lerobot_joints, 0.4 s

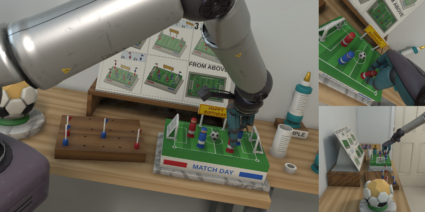R joints 62 59 36 77 3 23 -71, 599 -339 110, 9 -14 -99, 96 28 4, 6, tips 16 33 125, 16 61 126, 6 45 63, -10 43 56, -22 42 50. Torso joints 716. Camera -269 -376 540, 88 25 -40, 34 -93 15
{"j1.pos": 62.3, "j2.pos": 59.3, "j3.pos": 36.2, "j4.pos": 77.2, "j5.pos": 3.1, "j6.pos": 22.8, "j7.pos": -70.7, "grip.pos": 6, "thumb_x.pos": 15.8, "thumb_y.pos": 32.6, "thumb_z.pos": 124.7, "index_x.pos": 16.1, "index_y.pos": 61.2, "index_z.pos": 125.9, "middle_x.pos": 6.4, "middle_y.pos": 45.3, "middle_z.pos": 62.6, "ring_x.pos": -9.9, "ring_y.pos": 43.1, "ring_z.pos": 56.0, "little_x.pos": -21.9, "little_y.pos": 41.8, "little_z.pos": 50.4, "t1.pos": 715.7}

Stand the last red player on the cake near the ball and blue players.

{"j1.pos": 62.2, "j2.pos": 59.3, "j3.pos": 36.2, "j4.pos": 77.2, "j5.pos": 3.0, "j6.pos": 22.8, "j7.pos": -70.7, "grip.pos": 5, "thumb_x.pos": 15.7, "thumb_y.pos": 31.6, "thumb_z.pos": 124.7, "index_x.pos": 16.1, "index_y.pos": 62.3, "index_z.pos": 126.0, "middle_x.pos": 6.3, "middle_y.pos": 45.3, "middle_z.pos": 62.5, "ring_x.pos": -10.0, "ring_y.pos": 43.3, "ring_z.pos": 55.9, "little_x.pos": -21.5, "little_y.pos": 41.9, "little_z.pos": 50.3, "t1.pos": 715.7}
